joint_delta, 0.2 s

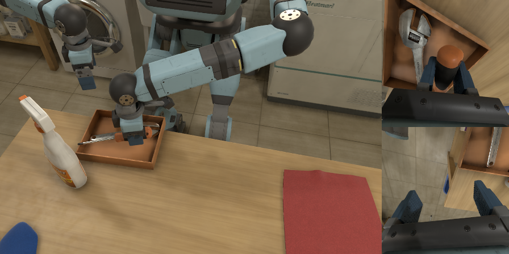R joints 92 45 -94 116 90 -87 -43, 509 -196 147, 0 0 -100, 91 41 0, 94. L joints 91 9 -104 77 -85 77 -1, 640 -17 70, 0 0 -100, 93 38 0, 33. Torso joints 262. Camera 1123 249 748, -62 -14 -77, -22 97 0

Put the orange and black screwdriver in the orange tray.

L485497492494489486499467
